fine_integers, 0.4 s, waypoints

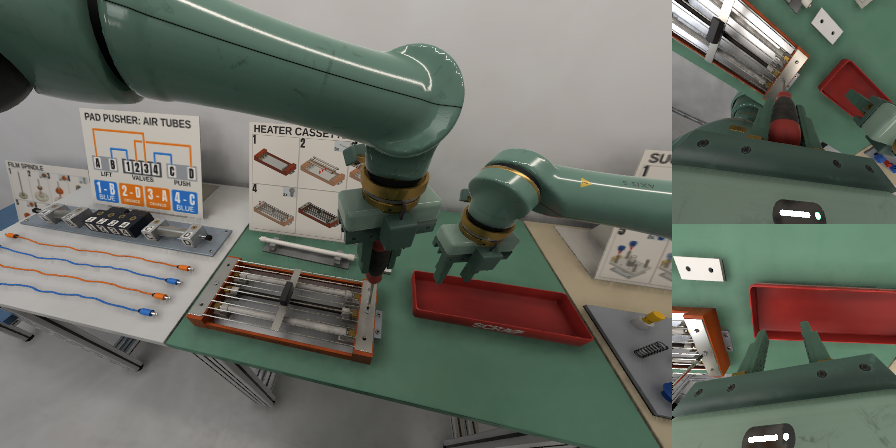R 393 -272 100, 0 0 -100, -5 -100 0, 45. L 370 -99 204, 0 0 -100, 7 -100 0, 29. Base. Head -8 43. Camera 172 -11 472, 73 -10 -68, -13 -99 0
39315,-27165,10044,-31383,787,-10,4549,36979,-9884,20407,-31390,-1134,19,2895,0,0,0,-1320,7458

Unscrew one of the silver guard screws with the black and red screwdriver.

39297,-27151,10068,-31385,786,-14,4549,36973,-9911,20688,-28734,12718,13,0,-1,-3,-1,-1295,7465
